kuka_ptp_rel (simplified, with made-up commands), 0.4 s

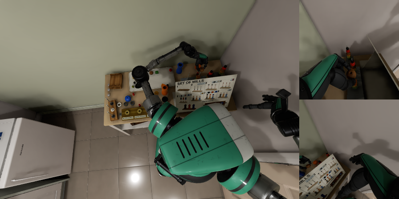R joints 23 133 38 129 130 -65 99, 328 -108 439, 16 52 -84, 87 -47 -13, 96, tips 15 -12 123, 21 106 124, 4 106 125, -13 107 122, -28 104 102. L joints 96 66 -84 94 118 -61 1, 521 207 214, -24 -39 -89, -86 51 0, 18, tips 16 -23 125, 15 -68 126, 6 -44 69, -10 -41 61, -21 -40 55. Torso joints 275. Base. Camera -104 110 1070, 24 28 -93, 59 -80 -9

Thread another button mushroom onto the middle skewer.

R: PTP_REL {A1 0.05, A2 -0.08, A3 -0.06, A4 0.03, A5 -0.03, A6 -0.03, A7 -0.03}
L: PTP_REL {A1 -1.24, A2 0.06, A3 -0.21, A4 0.57, A5 -0.50, A6 1.36, A7 -0.22}
L: GRIP(3.1)
